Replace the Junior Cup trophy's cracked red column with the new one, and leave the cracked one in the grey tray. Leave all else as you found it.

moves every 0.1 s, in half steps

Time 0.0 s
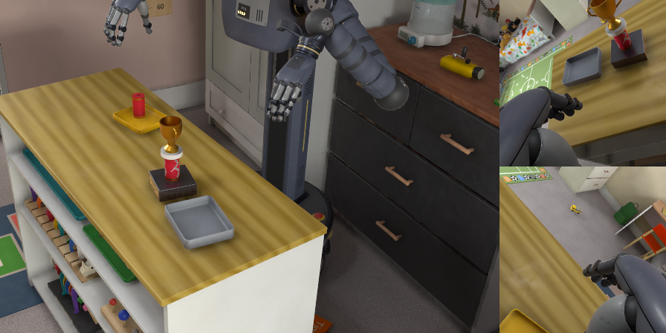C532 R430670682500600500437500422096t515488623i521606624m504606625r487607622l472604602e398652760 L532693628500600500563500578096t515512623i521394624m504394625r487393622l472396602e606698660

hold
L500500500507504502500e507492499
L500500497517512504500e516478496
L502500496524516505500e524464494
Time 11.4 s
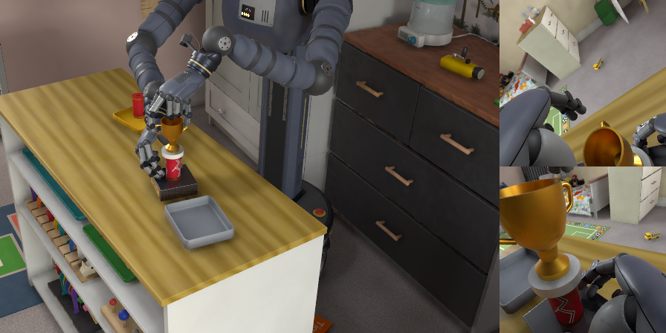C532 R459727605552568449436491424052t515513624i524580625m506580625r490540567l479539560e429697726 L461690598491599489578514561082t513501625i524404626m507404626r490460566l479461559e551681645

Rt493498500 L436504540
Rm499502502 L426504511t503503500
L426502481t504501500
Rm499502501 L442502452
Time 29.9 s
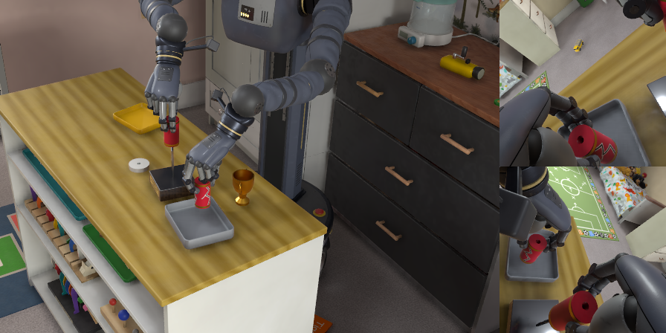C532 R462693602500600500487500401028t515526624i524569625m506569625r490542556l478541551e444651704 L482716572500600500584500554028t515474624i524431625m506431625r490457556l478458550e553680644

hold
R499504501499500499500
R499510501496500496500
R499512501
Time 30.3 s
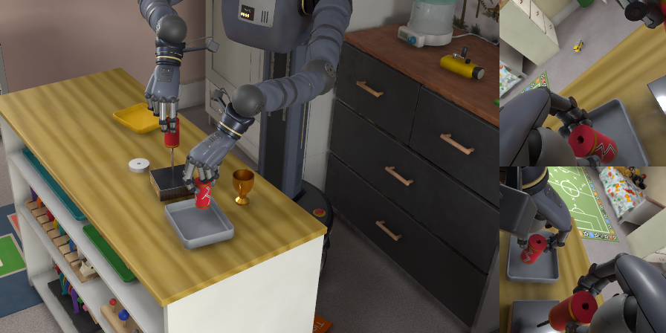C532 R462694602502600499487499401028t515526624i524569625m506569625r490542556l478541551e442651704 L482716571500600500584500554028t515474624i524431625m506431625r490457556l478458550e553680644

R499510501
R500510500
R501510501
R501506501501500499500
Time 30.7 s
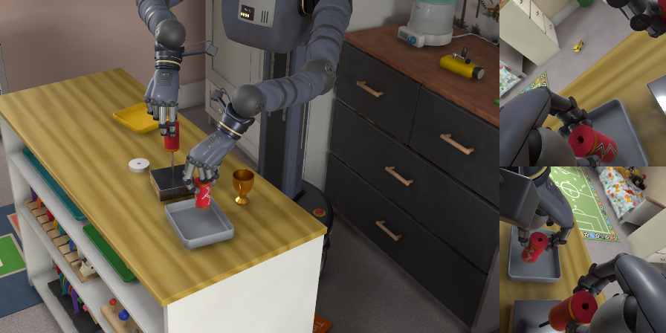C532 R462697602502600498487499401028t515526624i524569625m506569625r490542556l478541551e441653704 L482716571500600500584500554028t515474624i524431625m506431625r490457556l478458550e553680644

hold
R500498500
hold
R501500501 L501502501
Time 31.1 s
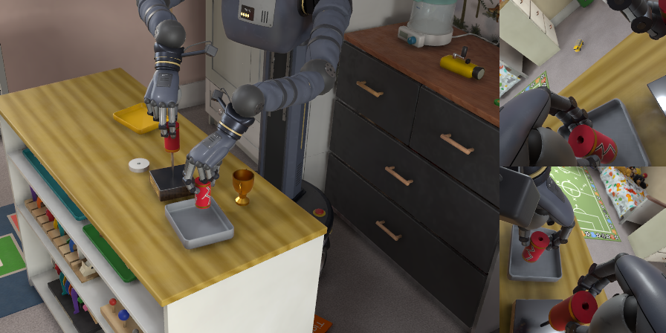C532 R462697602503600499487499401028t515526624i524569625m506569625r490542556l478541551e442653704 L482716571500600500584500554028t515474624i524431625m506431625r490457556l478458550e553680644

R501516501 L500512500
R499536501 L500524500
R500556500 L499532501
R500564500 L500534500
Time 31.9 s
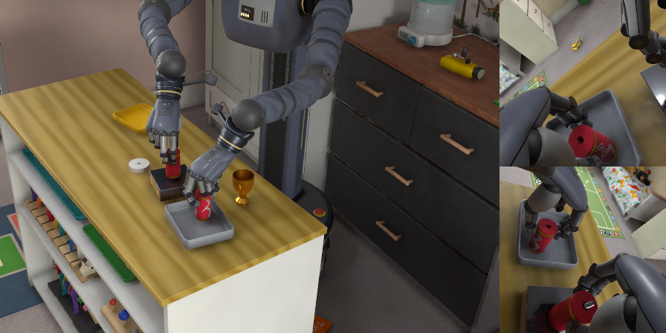C532 R463716602503600499487499401028t515526624i524569625m506569625r490542556l478541551e443663704 L482725572500600500584500554030t515475624i524430625m506430625r490457556l478458550e552683645

R499512501t501505499i500497499m500498499 Lt500502500i500498500m500498500
R500504500t500499500i500501500m500501500 Lt500503500i500497500m500497500
Rt500498500i500502500m500502500 Lt500504500i500496500m500496500
Rt500497500i500503500m500503500 Lt500506500i500495500m500495500r500502504l500502504
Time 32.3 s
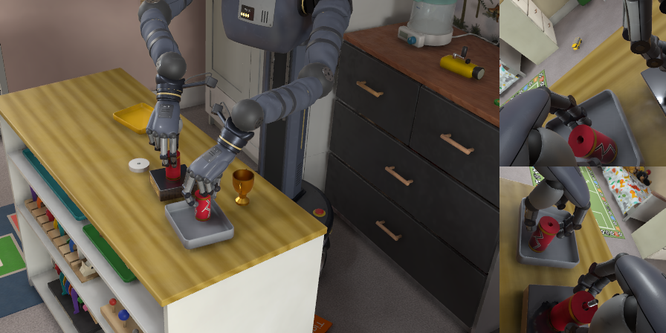C532 R463717602503600499487499401033t515523624i524571625m506571625r490542556l478541551e443663704 L482725571500600500584500554038t515479624i524426625m506426625r490457556l478458551e552683645

Rt500496500i500504500m500504500 Li500497500m500497500r500501503l501503504
Rt500495500i500504500m500505500r500500503l500500503 Lr500502507l500501504
Rr500499504l500499503 Lr500501504l500500502
R500496500t500495500i500504500m500504500r500500505l501498506 L501494501t500505500i500496500m500496500r500500504l500500502
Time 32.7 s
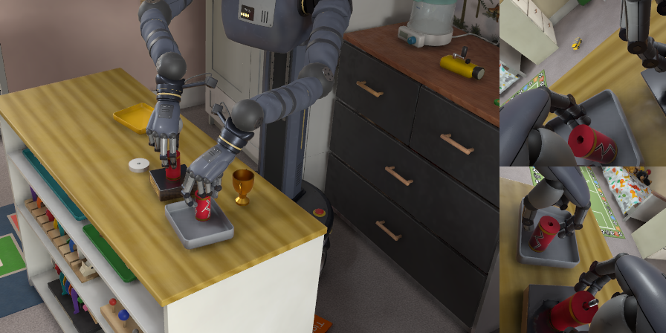C532 R463717602503600499487499401042t515518624i524576625m506576625r490542559l478540554e443663704 L482725571500600500584500554044t515483624i524424625m506424625r490459562l478460555e552683645

R500484500t500488500i500511500m500511500r500500504 L501472501t500512500i500488500m501488500r500500502e507486493
R500468500t500488500i500511500m500511500r500500503l500500503 L503452503500502500500i500489500r500500502l500500502
R499448501r500500502l500500502 L516444515500510500500m500493500r500500502
R494438508r500500502l500500502 L536452527500518500500r500500502l501500502
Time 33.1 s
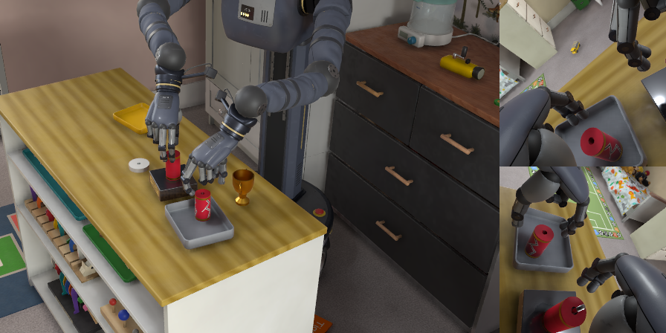C532 R462709602503600499487499401065t515507624i524587625m506587625r490542563l478539558e442660704 L485715574500600500587500550067t515494624i524412625m506412625r490459565l478460557e555681644

R473446527 L550468536500526500500r500501501
R450468549500500503500r500499501 L558482542500532500500r500501501
R435508562r500499501 L562490546501534499500l500500501
R435544565501500501500 L559490546501532499500l500501501
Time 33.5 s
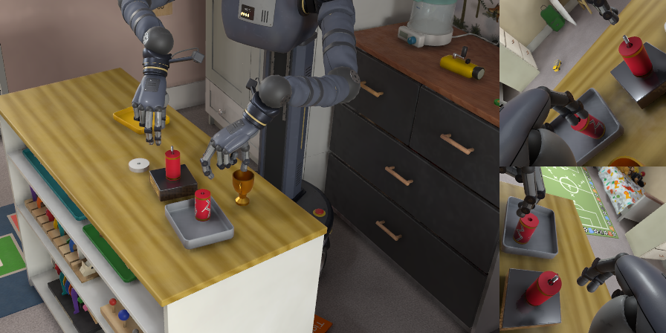C532 R452706613501600498487499401066t515506624i524587625m506587625r490541565l478539559e428656712 L497711582500600499596500529067t515495624i524412625m506412625r490460566l479460559e569685644

R442570559503500500500r500499501 L556492540501530499500
R448578550 L550496533501528501500
R453582546501500501500e460546542 L532508523501518501500
R459574541501500501500 L515518513501508499500
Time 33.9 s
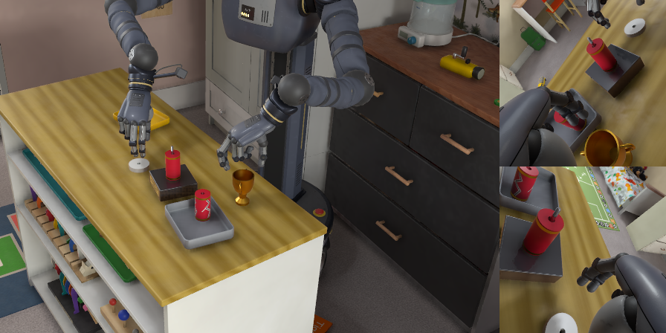C532 R441723623500600499487499401066t515506624i524587625m506587625r490540566l478539559e416664722 L506712589500600499599500513067t515495624i524412625m506412625r490460566l479461559e579688646

R473560527 L504512504
R487542512
R497520503
R499504501
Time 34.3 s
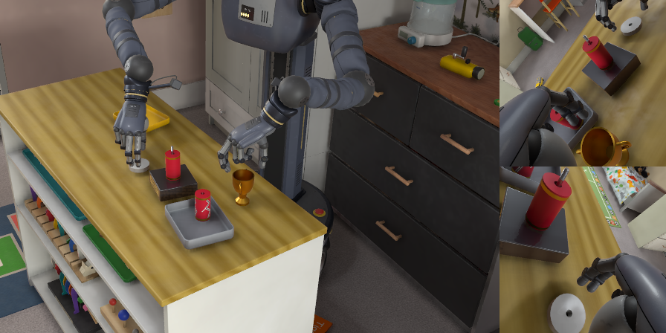C532 R438730626500600500487500401066t515506624i524587625m506587625r490540566l478539559e414669726 L506713589500600500599500513067t515495624i524412625m506412625r490460566l479461559e579688646

hold
hold
R499512499t500503500i500499500m500499500 L499510501t500498500i500501500
R499526499t500506500i500495500m500496500 L500520500t501493500i500503500m500503500r500500499
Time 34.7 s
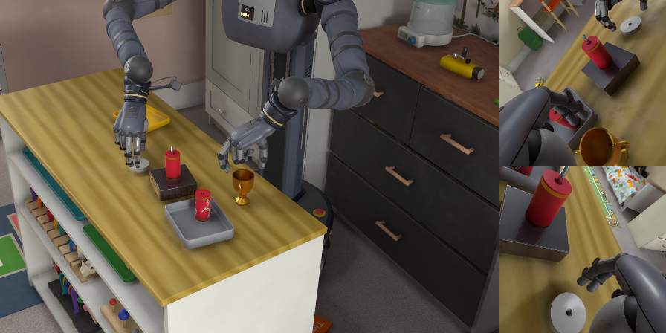C532 R438732626500600500487500401065t515507624i524587625m506587625r490540566l478539559e414669726 L506714589501600500599499513066t515494624i524413625m506412625r490460566l479461559e579688646

R500530497i499498500m500498500 L500528500t500498500i500502500m500502500r499500500
R500524497t501511500i499495500m500495500r500500498l501500498 L499530499t500495500i500503500m500503500r500500499
R500516500t500505500i500495500m500495500r501500500l501500500 L500526500t500498500i500503500m500503500r500500501
Rt500504500r500500501 L500520500t500495500m500502500r500500499
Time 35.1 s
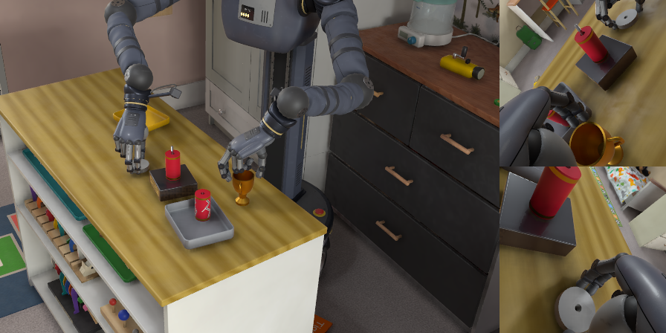C532 R438736626500600500487500401051t515515624i524581625m506581625r490540565l479539559e415672725 L506720589501600500599499513057t515489624i524416625m506416625r490460566l479461559e579691647

R501502501t500496500i501500500m500495500r500500501 L499512501t501488499i499506500m500506499r500499498l500499498
Rt500497500i500501500m500495500 Lt500496500i500505500m500505500r500499500l501500500
Rt500499500i500499500m501500500 Lt500497500i500505500m500505500r500500501l500500501
Rt500510500i499495500m500498500r500500499 L500500500t500497500i500502500m500501500l500500501
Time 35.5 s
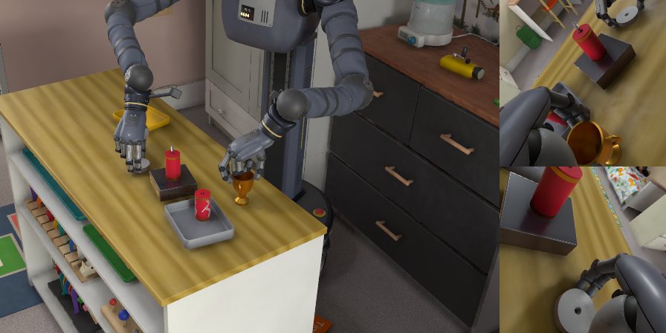C532 R438737626500600500487500401052t515513624i524580625m506578625r490540566l479539559e415672725 L506721589500600500599500513049t515484624i524421625m506420625r490460566l479461559e579691647

Rt501518498i499491499m500494499r500500497l500500497 Lt501487498i499505499m500503499r500500498l500500498
Rt501523496i499490499m499490498 Lt501478496i499508499m500507498r500500497
R499498499t501520496i499490498r500500497 Lt502479496i499510499m500509498r500500497l501499497
R499484499t501521496i499488498m500488497r500500497l501501498 Lt502479496i499512499m500511498r500500497l501499497
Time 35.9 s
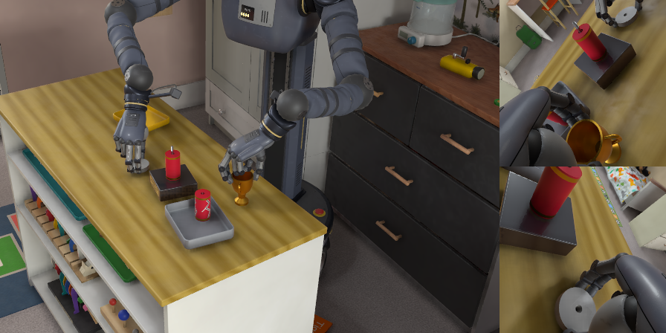C532 R438736626500600500487500401046t515517624i524579625m506578625r490540563l479539556e415672725 L506721589500600500599500513046t515481624i524420625m506420625r490460563l479460557e579691647

R503468497l501501498 Lr500500497
R512448489r500500497l501501498 Lr500500497l500500498
R522432480r500500497l500500498 Lm500510498r500500497l500500498
R532422467
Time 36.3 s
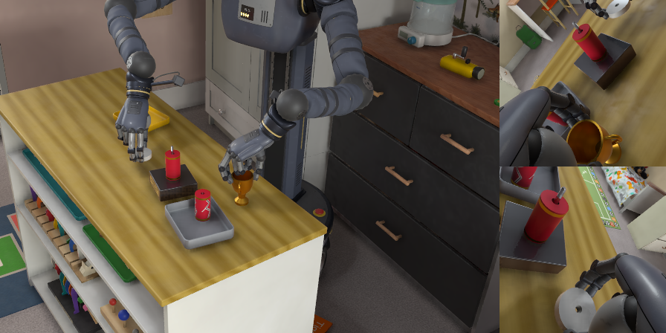C532 R441724623500600500487500401046t515516624i524578625m506578625r490540559l479540553e416667723 L506721589501600500599500513046t515482624i524421625m506421625r490460559l479460554e579691647

R538422462t501522496r500501497l500500498 Lr500499497l500499498
R541422459
R541424459
R546430455r499501499l500501499 Lr500499499l500499499
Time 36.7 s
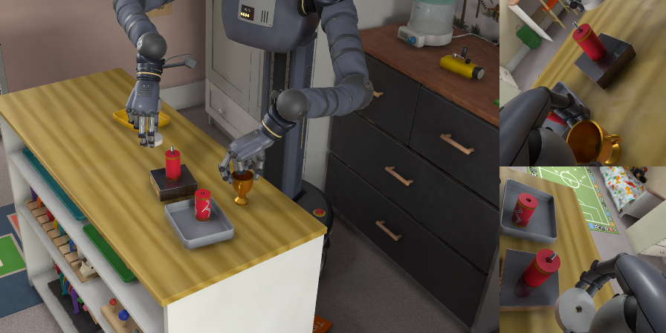C532 R450708614500600500487500401046t515516624i524578625m506578625r490541557l479540552e423659715 L506721589500600500599500513046t515482624i524421625m506421625r490459557l478459552e579691647

R550440451
R555460447
R553482448r500502499 Lr499499499
R537504463
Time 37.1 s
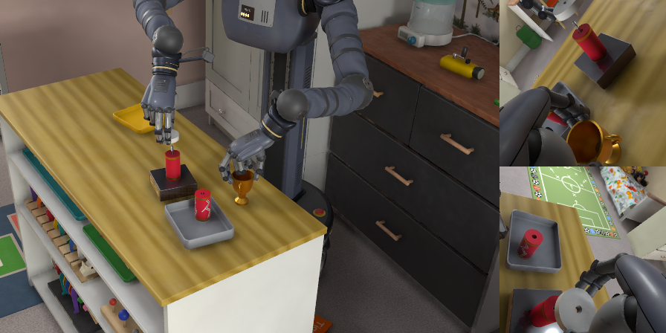C532 R461701603500600500488500401046t515516624i524578625m506578625r490542556l478541551e439654705 L506721589500600500599500513046t515482624i524421625m506421625r490458556l478458551e579691647

R518516481
R505514493
hold
hold
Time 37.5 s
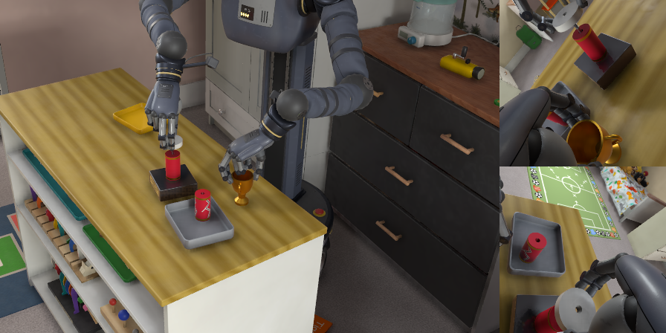C532 R462704601500600500487500401046t515516624i524578625m506578625r490543556l478541551e444656703 L506721589501600500599500513046t515482624i524421625m506421625r490458556l478458551e579691647

hold
R500502503
R501506504
R501510504
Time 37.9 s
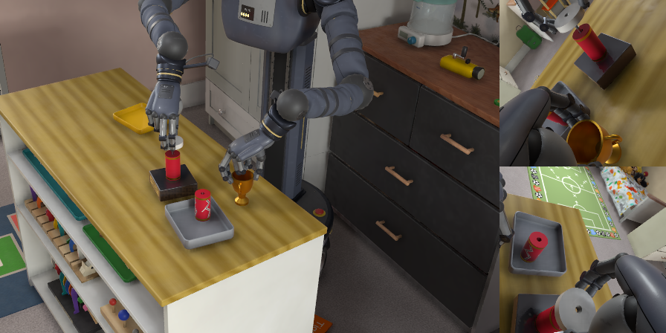C532 R462704602500600500487500401046t515516624i524578625m506578625r490543556l478541551e443656704 L506721589500600500599500513046t515482624i524421625m506421625r490458556l478458551e579691647

R500510503
R500510500
R500510500
R500512500
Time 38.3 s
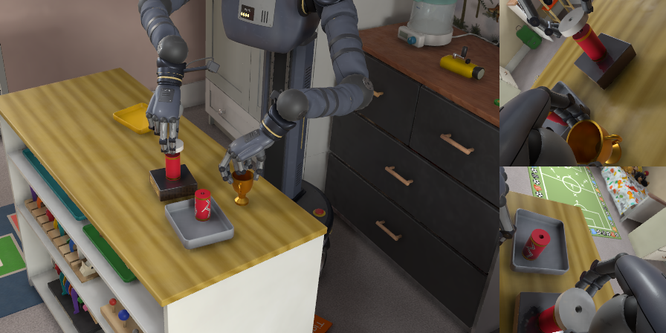C532 R462707602500600500487500401046t515516624i524578625m506578625r490543556l478541551e443657704 L506721589500600500599500513046t515482624i524421625m506421625r490458556l478458551e579691647

R499510501
R500510500
R500510500
R500512500t501511499i499494500m500494499
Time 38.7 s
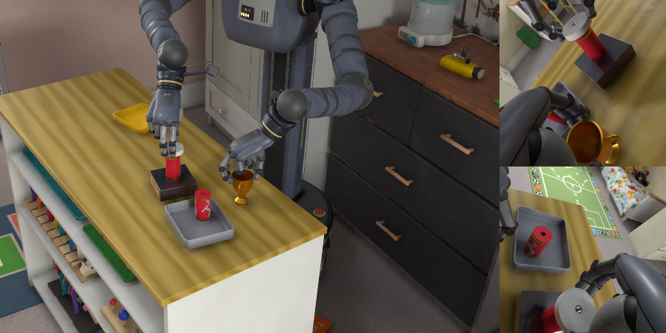C532 R462709602500600500487500401046t515516624i524578625m506578625r490543556l478541551e443658704 L506721589500600500599500513046t515482624i524421625m506421625r490458556l478458551e579691647

R499512501t501500500i500499500m500499500
R500508500t500499500i500502500m500502500
Rt500498500i500503500m500503500
R501500501t500497500i500504500m500504500
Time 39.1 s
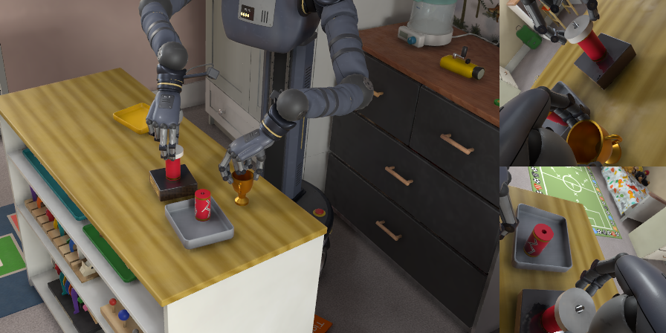C532 R462711602500600500487500401052t515514625i524581625m506580625r490543556l478541551e443659704 L506721589500600500599500513046t515482624i524421625m506421625r490458556l478458551e579691647

Rt500493500i500506500m500506500r500499502l500499502
Rt500495500i500503500m500504500r500497503l501497503
Rr500499505l500498505
R500488500r500499503l500499503 L500488500
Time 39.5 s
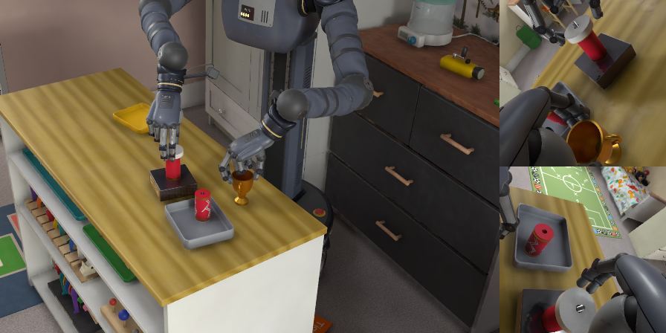C532 R462711602500600500487500401061t515508625i524585625m506585625r490541560l478539555e443659704 L506721589501600500599499513046t515482624i524421625m506421625r490458556l478458551e579691647

R499470501r500500502l500500502 L500470500
R490460509497504494500r500500502l501500502 L493450501500498500500
R475460520493508487500r500500502 L484438506500492500500e498474489
R461474531489514480500r500500502 L473440512500482500500
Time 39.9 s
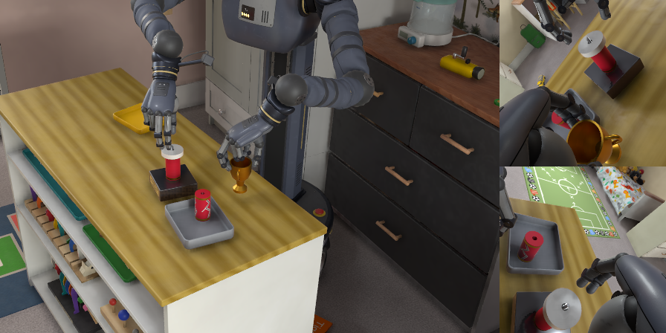C532 R459703604506600496483497401061t515508625i524584625m506585625r490541562l479539557e437656706 L504710589500600500599500517046t515482624i524421625m506421625r490458556l478458551e578688646

R452490539485518475500r500500502l500500502 L467450511499472501500
R455504539486520473500r500500502 L461458511499466501500
R460512534486520473500t500501500i500498500m500498500r500499503l500500502 L459462511500464500500
R472520526486518473500t500504500i500496500m500496500 L456464514501464501500
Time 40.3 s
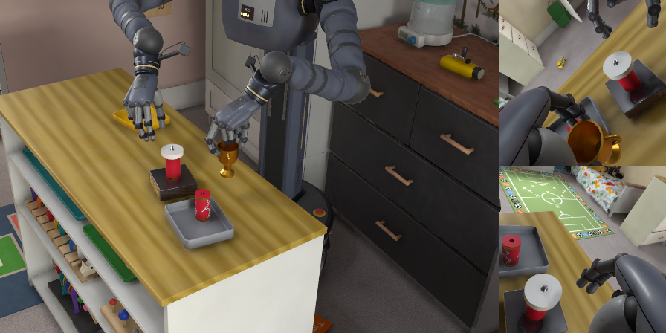C532 R451704612524596483468492406060t515509625i524583625m506584625r490540565l478539559e420660718 L495701592500600500591500541046t515482624i524421625m506421625r490458556l478458551e576686645

R482528516486518473500 L456464514501464501500
R491534508486520473500t500504500e479552530 L457464515500466500500
R499540501486520473500t500500499 L457462512500466500500
R504544499486520473500t500503500i500498500m500498500 L457464512500464500500
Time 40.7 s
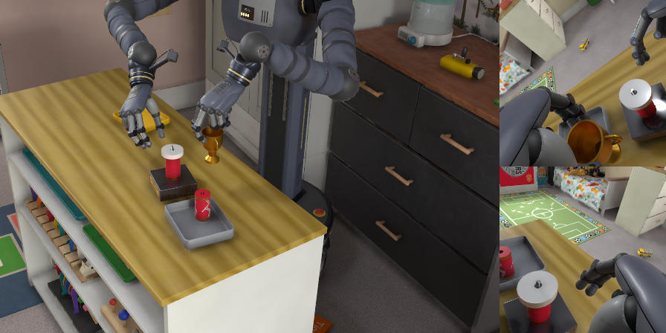C532 R450711612539586469453490413054t515512624i524581625m506581625r490540566l478539560e415670725 L486694595500600500577500563046t515482624i524421625m506421625r490458556l478458551e568683643

R507546496486518473500t500501500i499500500m500499500 L456464514500464500500
R510544493485518475500i500501500m500501500 L457468515500466500500
R513538491488516478500i500501500m500501500 L457474515500466500500
R522534482489512483500 L457480512500464500500
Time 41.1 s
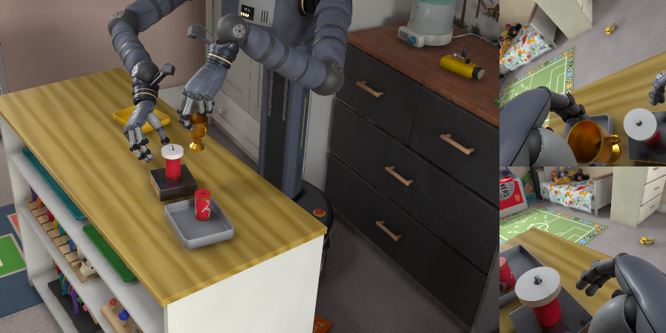C532 R453719610549575455440491420052t515513624i524581625m506581625r490540566l478539560e417682728 L476687598500600500558500581046t515482624i524421625m506421625r490458556l478458551e558679643

R531532474492510486500 L457486512500464500500
R532530476495508491500 L457492512500466500500
R528526480496506493500 L458494514499466499500
R516524488 L460496515499466499500
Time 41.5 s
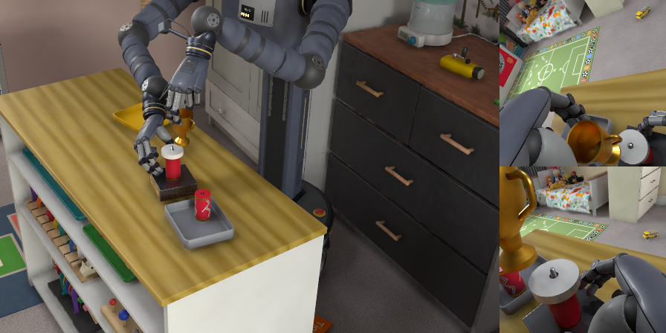C532 R459725605552569450436493424052t515513624i524581625m506581625r490540566l478539560e424689725 L468686600500600500535500594046t515482624i524421625m506421625r490458556l478458551e546676645

R506522497499502499500 L463498513500468500500
R500522503 L473508509500478500500t503478495r500499500
R500522503 L483516505500488500500
R500522503t499499500 L493516501
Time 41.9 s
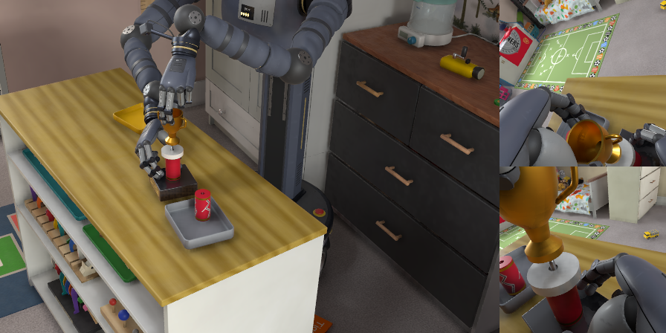C532 R459728605552568449436492424052t517514624i524581625m508582625r490540566l478539560e425692725 L462687602500600500521500598046t516482624i524421625m506421625r490457556l478458551e538675647

hold
Rt497498500m498499500
Rm497498500
hold
Rt496497500m497498501
Rt496497500 L499502496
Rm497497501 L499504493
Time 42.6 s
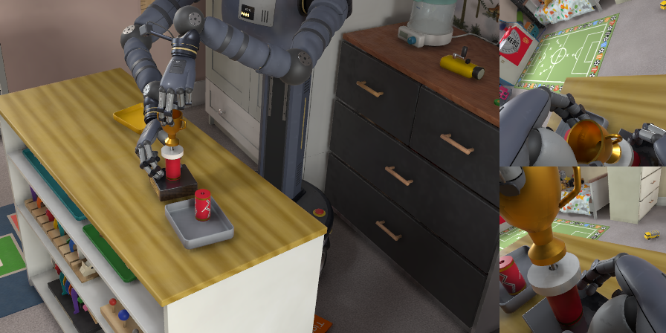C532 R459727605552568449436491424052t517514624i524581625m507582625r490540566l478539560e425692725 L462688602500600500521500598046t516482624i524421625m506421625r490457556l478458551e537675647

Rt495497500
Rt495497500
Rt495497500m497498500
Lt501479495
hold
Rt495496500 L499508499
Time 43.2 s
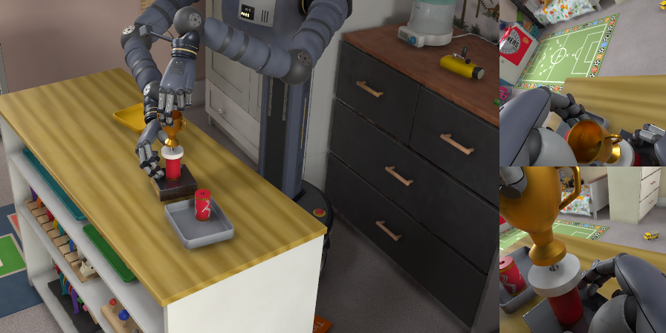C532 R459727605552568448436491424052t516514624i524581625m506581625r490540566l478539560e425692725 L462688602500600500521500598046t516481624i524421626m506421625r490457556l478458551e537675647

L497512500
L499514499
L499512499
Rt495496500m497497501 L500514497
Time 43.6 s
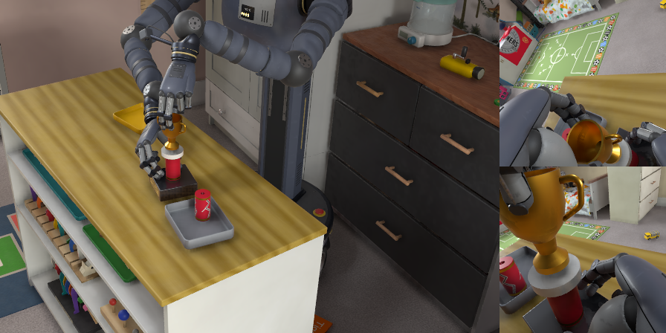C532 R459727605552568449436491424052t516514624i524581625m506581625r490540566l478539560e425692725 L462691602500600500521500598046t516481624i524421626m506421625r490457556l478458551e538676648

Rt494496500 L500512497
hold
R500524503t494496500
hold
Rm498498500
L497504497500504500500
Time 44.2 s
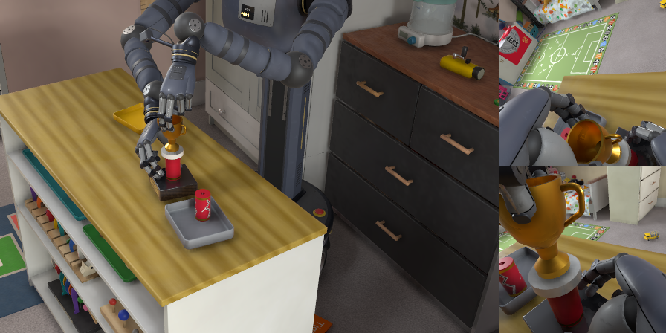C532 R459727605552568448436491424052t515513625i524581625m506581626r490540566l478539560e426692725 L462691602500600500522500598046t516481624i524421626m506421625r490457556l478458551e538677648

Rt494495499 L497504497500518500500
L500504497500542500500
L500504497501574499500e547504484
L500504497501588499500t500486498i499508499m500506499
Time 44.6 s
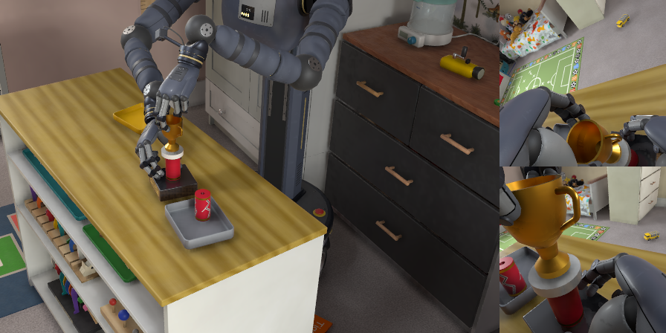C532 R459727605552568448436491424053t515513624i524581625m506581625r490540566l478539560e426692725 L462692602501600500557500582046t516481624i524420626m506421625r490457556l478458551e544678646

L500504497500572500500t500497500i500502500m500502500
Rm499497500 L497504497501548501500t500501500i500499500m500499500
L497504497501522501500t500502500i500498500m500498500
Rt494495500 Lt500503500i500496500m500496500
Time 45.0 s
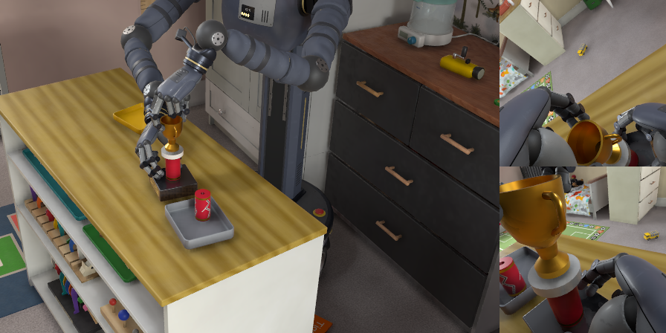C532 R459727605552568448436491424053t515513624i524581625m506581625r490540566l478539560e426692725 L462692602500600500579500561050t516484624i524419626m506419625r490457556l478458551e548678645

L499502499500500500500t500506500i500495500m500494500r500501501l500500501
L499500490499500501500t500515500i500487500m500487500r500502503l501502503
L504498469494500505500t500517500i500487500m501486500r500501503l501503504
L504498445490500509500t499513500m501491500r500501506l500501504
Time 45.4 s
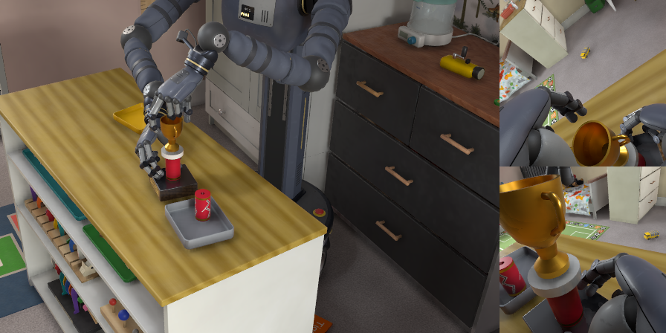C532 R459727605552568448436491424052t516513624i524581625m506581625r490540566l478539560e426692725 L463691598497600497579504561080t516500625i524405626m506405625r490459559l479461554e549678644

L492498429488500511500r500501505l500500503
L470496427490500509500r500500504l500500503
L446498444494500505500r500500502
L432502468r500500502
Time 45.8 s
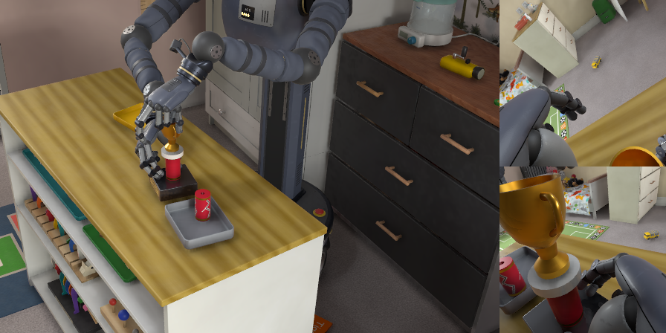C532 R459727605552568448436492424053t515513624i524581625m506581625r490540566l478539560e425692725 L455690585492599492579512561086t514505624i524403626m507404625r490459564l478461558e542673645

Rt493495500 L427502497l501500501
L433502524t501498500l501500501
L448502550t501497501
Rt493494500 L472504564t502497501l500500501
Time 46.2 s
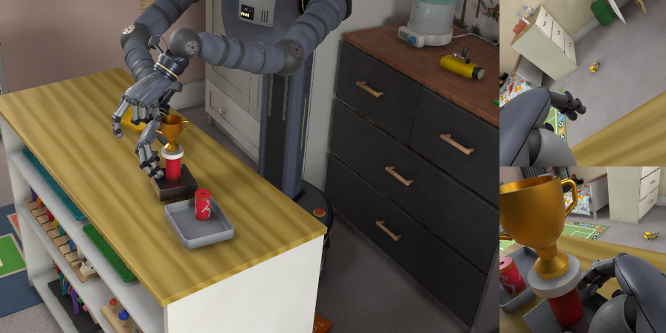C532 R459727605552568449436492424052t515513625i524581625m506581625r490540566l478539560e425692725 L443690592492599491579512561085t513504624i524403626m507404625r490459566l479461559e531669649

L503504568t502497501
Rm498498500 L532504561t502499500e551544488
Rt492494499 L553504543t504500500e564538484
L569502518
